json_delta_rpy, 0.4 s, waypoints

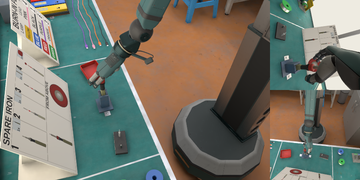R 680 -159 164, 12 -41 -90, 96 28 0, 60, tips 15 9 124, 22 84 125, 4 84 125. Camera 909 429 840, -34 -55 -76, -86 51 2

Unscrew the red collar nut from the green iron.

{"arm": {"position": {"x": -29.1, "y": 20.8, "z": 27.5}, "rotation": {"roll": -11.3, "pitch": -7.7, "yaw": 9.8}, "grip": 0.63, "thumb": {"thumb_x": 0.1, "thumb_y": -0.6, "thumb_z": 0.1}, "index": {"index_x": -0.1, "index_y": -0.1, "index_z": 0.0}, "middle": {"middle_x": 0.0, "middle_y": -0.1, "middle_z": 0.0}}}
